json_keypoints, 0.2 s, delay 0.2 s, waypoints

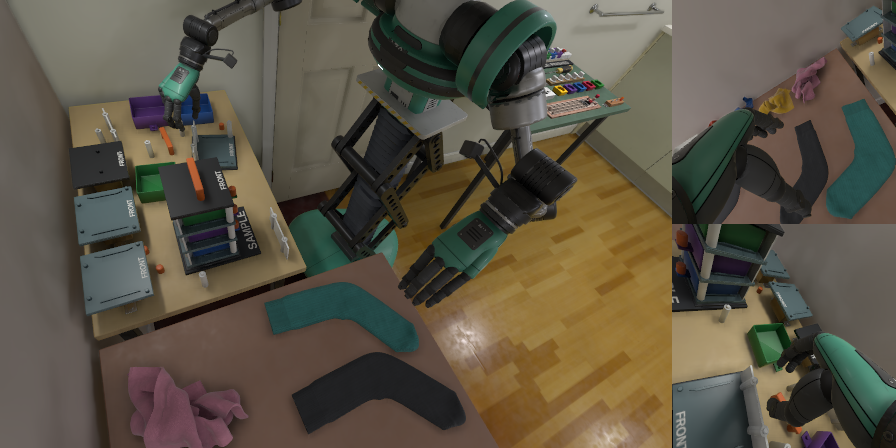R 515 -282 943, 2 1 -100, 91 42 2, 44, tips 15 17 124, 23 76 126, 6 76 125, -10 40 66, -22 39 60. L 381 431 1109, 0 0 -100, -100 0 0, 96, tips 15 12 123, 21 -106 124, 4 -106 126, -13 -107 122, -28 -104 102. Base. Camera 752 502 1599, -47 -38 -80, -78 60 18
{"right": {"points": [512.4, -283.4, 1063.0, 485.6, -295.5, 942.4, 543.4, -269.0, 943.7], "thumb": [14.6, 17.2, 124.0], "index": [23.4, 75.6, 125.7], "middle": [6.0, 76.1, 125.3], "ring": [-9.8, 40.4, 66.4], "little": [-21.5, 39.0, 59.7]}, "left": {"points": [380.3, 430.5, 1228.5, 322.6, 430.6, 1108.4, 438.6, 430.6, 1108.7], "thumb": [15.0, 12.1, 123.0], "index": [21.1, -105.7, 124.2], "middle": [3.6, -106.4, 125.9], "ring": [-12.5, -106.9, 121.5], "little": [-28.1, -104.4, 102.2]}, "base": [0.0, 0.0, 0.000]}

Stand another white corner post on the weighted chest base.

{"right": {"points": [517.5, -294.9, 1063.6, 493.7, -311.0, 942.8, 546.2, -275.7, 944.4], "thumb": [14.7, 17.3, 124.0], "index": [23.3, 75.7, 125.7], "middle": [6.0, 76.3, 124.9], "ring": [-9.8, 40.6, 66.4], "little": [-20.8, 39.0, 58.7]}, "left": {"points": [380.4, 430.4, 1228.5, 322.4, 430.4, 1108.5, 438.4, 430.4, 1108.5], "thumb": [15.0, 12.0, 123.1], "middle": [3.7, -106.0, 125.8]}, "base": [0.5, -0.5, -0.001]}
